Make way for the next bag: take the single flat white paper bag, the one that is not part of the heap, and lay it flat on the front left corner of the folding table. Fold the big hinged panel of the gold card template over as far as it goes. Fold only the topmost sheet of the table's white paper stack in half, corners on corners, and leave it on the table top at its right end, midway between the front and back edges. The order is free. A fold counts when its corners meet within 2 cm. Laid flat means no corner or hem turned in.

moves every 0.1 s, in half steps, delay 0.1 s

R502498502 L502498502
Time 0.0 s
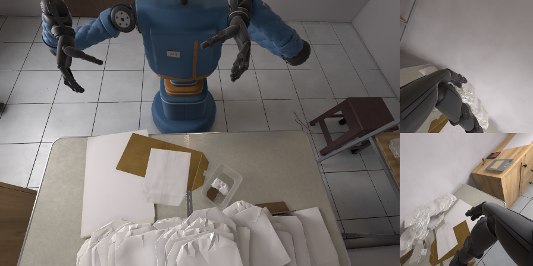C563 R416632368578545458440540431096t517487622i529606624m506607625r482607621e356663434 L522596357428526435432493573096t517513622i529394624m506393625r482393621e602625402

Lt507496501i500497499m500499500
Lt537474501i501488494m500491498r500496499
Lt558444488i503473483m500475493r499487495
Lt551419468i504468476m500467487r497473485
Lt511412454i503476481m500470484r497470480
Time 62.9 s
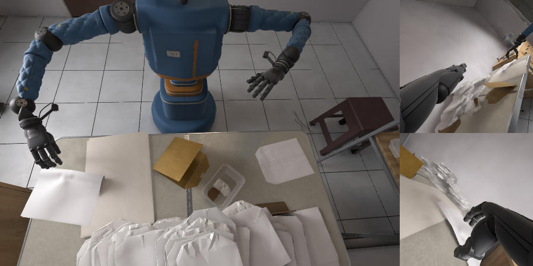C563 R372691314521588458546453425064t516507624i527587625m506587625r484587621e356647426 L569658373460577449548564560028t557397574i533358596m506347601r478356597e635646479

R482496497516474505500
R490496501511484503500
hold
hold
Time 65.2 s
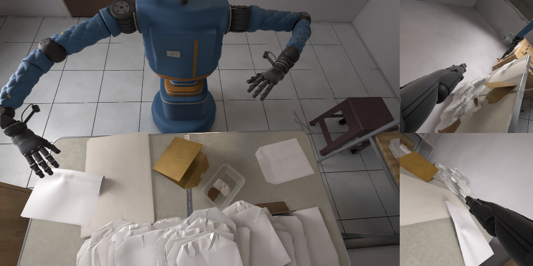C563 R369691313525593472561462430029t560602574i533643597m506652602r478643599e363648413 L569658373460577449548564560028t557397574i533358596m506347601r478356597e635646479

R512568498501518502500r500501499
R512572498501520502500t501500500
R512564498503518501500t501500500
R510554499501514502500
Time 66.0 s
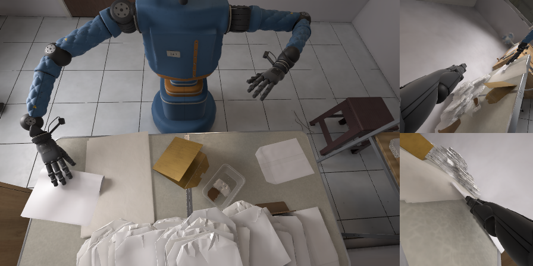C563 R372715312519593470547465419029t559603574i533643597m506653601r478645597e363657416 L569658373460577449548564560028t557397574i533358596m506347601r478356597e635646479

R507520502501506502500
R520508498501518502500t499500500
R528502497501528502500t501500500
R530500497501530502500t499500500r500499500
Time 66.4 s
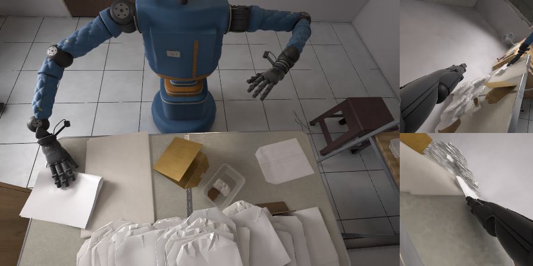C563 R374719311516594469542465417029t558603574i533643596m506654600r478645596e363658417 L569657373460577449548564560028t557397574i533358596m506347601r478356597e635646479

R527500498500524500500t500501500i500499501m500498502
R520500498502518499500m500498503r500499501
R516500499502514499500r500499501
R518502498503510501500t499500500i500498501
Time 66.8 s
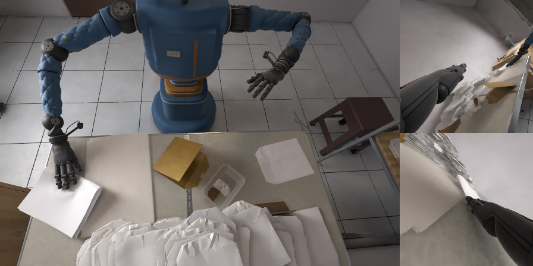C563 R379719310510593466526464410030t560603574i533643596m506654600r478645596e361652418 L569658373460577449548564560028t557397574i533358596m506347601r478356597e635646479

R515500500503510501500t499501500m500497503
R519500500502510499500t497501501
R517498501502514499500t498501500i500498502m500497503
R515498500503516501500t501500500r500499501e528452462
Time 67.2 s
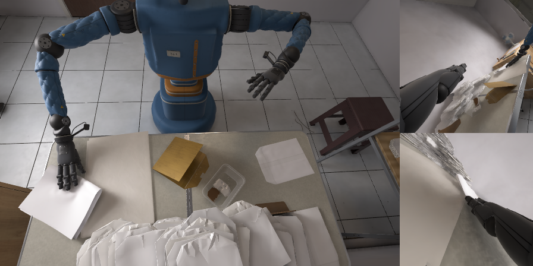C563 R383719309508593464517463409029t560603574i533642596m506654600r478644597e363643413 L569658373460577449548564560028t557397574i533358596m506347601r478356597e635646479

R512498498503520501500t499500500i500499502m500497504e524472469
R520498496503524501500r500501500e524480471
R526498496503528501500t500500501i500500501e528484468
R530500497503528501500e533486464
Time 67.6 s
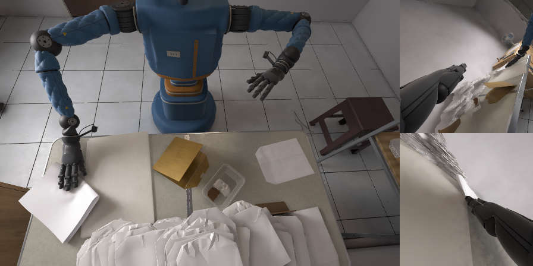C563 R386719308502593463503463407029t560602574i533642597m506653602r478644597e367635407 L569658373460577449548564560028t557397574i533358596m506347601r478356597e635646479

R530500495503528501500t499501500r500500499e533490466
R529500493503528501500r500501498e533500466
R529500491502528499500m500497502r500500499e532508469
R527500487502526499500t501500500i500501500r500499501e531514471
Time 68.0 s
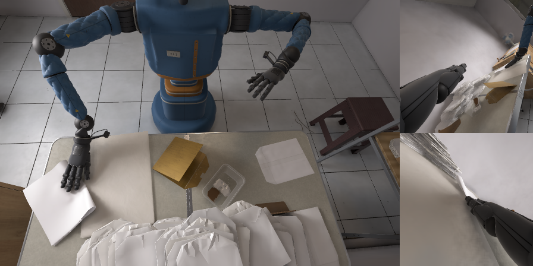C563 R392719307493593464482464409029t559603574i533642597m506653602r478645596e373633400 L569658373460577449548564560028t557397574i533358596m506347601r478356597e635646479

R524500482502524499500t499500500e536516468
R522500476502522499500t499500500e536520469
R521500472502522499500t497501500e537526471
R517500469502522499500t495502500i500500499e539530471
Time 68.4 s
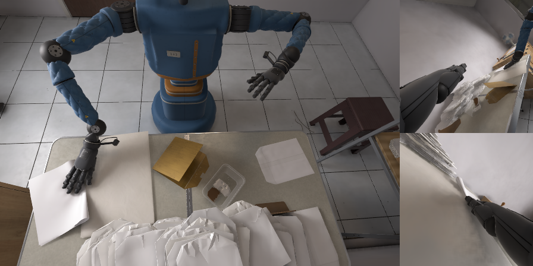C563 R397719303487593467465464414029t560602574i533643597m506653601r478644597e379636395 L569658373460577449548564560028t557397574i533358596m506347601r478356597e635646479

R517500467502522499500t498501500e541532472
R517500467502522499500t501500500i500500499e546534473
R516500470501522497500i500500499m500498504e548532474
R516502470501520497500i500500498
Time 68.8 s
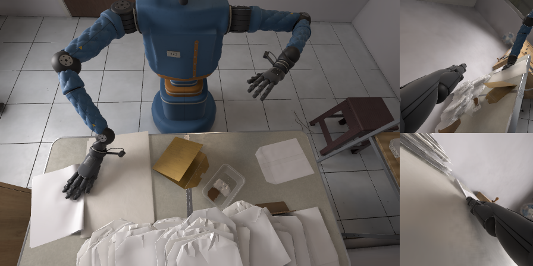C563 R401719296481593470450464421027t557604574i533642598m506652601r478644597e388642389 L569658373460577449548564560028t557397574i533358596m506347601r478356597e635647479

R515502468500520500500t501500500i500500498
R517502467500522500500i500500498m500497503
R517500467501522497500t499500500i500500497
R515500468501522497500i500501495m500498502
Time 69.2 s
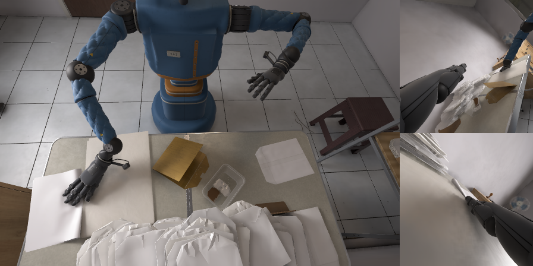C563 R404719289476593473438464431028t560603574i533642598m506653602r478644597e400648383 L569658373460577449548564560028t557397574i533358596m506347601r478356597e635646479

R512502473501518497500i500502495m500497502
R508502487501510497500i500500501m500499500
Ri500500502m500499500
Ri500498504m500499500
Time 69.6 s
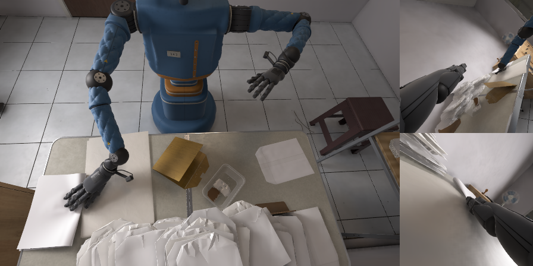C563 R407719283472593477429464440029t558603574i533644594m506652603r478644597e414653380 L569658373460577449548564560028t557397574i533358596m506347601r478356597e635646479

Ri500500501m500499500
Rm500498500
hold
Rm500499498
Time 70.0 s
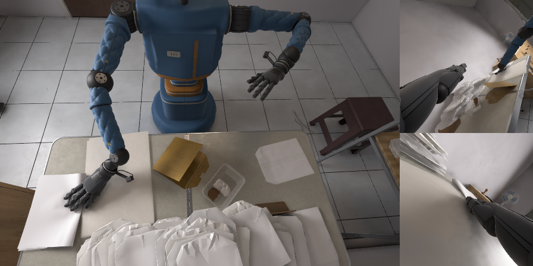C563 R407719283472593477429464440029t558603574i533643596m506653601r478644597e415653380 L569658373460577449548564560028t557397574i533358596m506347601r478356597e635647479

Rm500499499
Rm500497502
Ri500499501
Rm500498502
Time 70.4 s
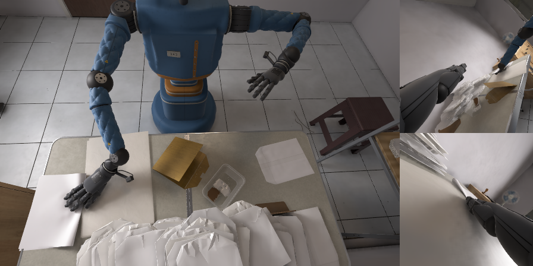C563 R407719283473593477429464439028t558603574i533643596m506652599r478644597e415653380 L569658373460577449548564560028t557397574i533358596m506347601r478356597e635647479

Rm500499502
Rm500499503
R499484503i500499501m500498504
R499460503m500496505
R493440511499496498500m500499502
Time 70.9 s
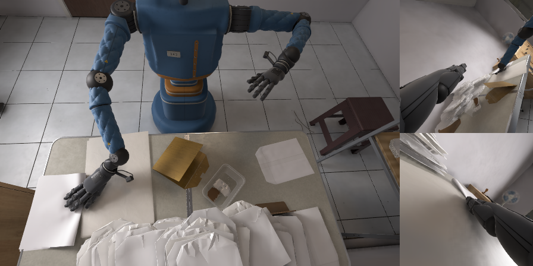C563 R407718283473594477429465439028t558603574i533643597m506652601r478644597e414652380 L569658373460577449548564560028t557397574i533358596m506347601r478356597e635647479

R486436530498490501500m500501499e432442511
R481442546497484503500i500501499m500502498e416440525
R477450558497480503500m500502498e407448538
R471452568497478503500e405454549
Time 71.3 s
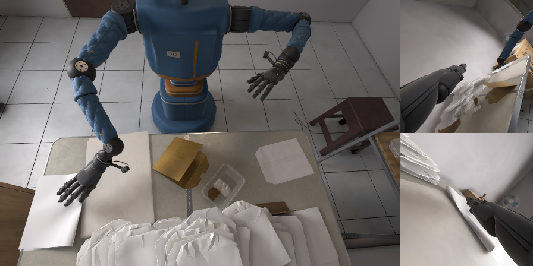C563 R405706289474593474434463435027t558603574i533642597m506651603r478644597e399640383 L569658373460577449548564560028t557397574i533358596m506347601r478356597e634647479

R470450577497474503500e401458563
R468448584495472504500
R468452592492472502500e399492591
R468456596490474503500e404508602
